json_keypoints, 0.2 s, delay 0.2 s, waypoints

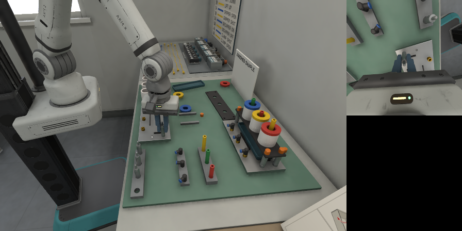R 378 -331 882, 0 0 -100, -89 45 0, 13. Base. Camera 260 -814 1302, 25 76 -59, 94 -33 -3
{"arm": {"points": [378.2, -330.8, 1002.4, 392.8, -338.2, 882.4, 363.2, -323.1, 882.5]}, "base": [0.0, 0.0, 0.000]}

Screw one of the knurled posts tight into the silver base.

{"arm": {"points": [377.6, -331.1, 1002.6, 380.2, -345.6, 882.6, 375.2, -316.5, 882.6]}, "base": [-0.6, 0.0, 0.000]}
